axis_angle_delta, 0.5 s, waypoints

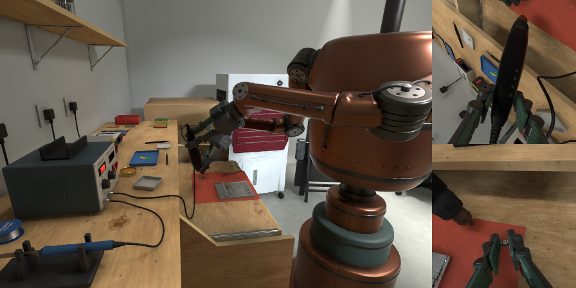R 262 -584 39, 60 -22 -77, -35 -94 0, 16. L 414 -505 221, 21 -79 -58, 62 56 -54, 37. Camera 1009 28 449, -78 -56 -29, -58 81 1

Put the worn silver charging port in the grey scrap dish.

right position: 0.5 -0.1 -0.6; rotation: -0.95 -0.31 0.06 0.1
left position: 0.7 0.6 0.6; rotation: -0.92 0.35 0.18 0.1; gripper: 2.7
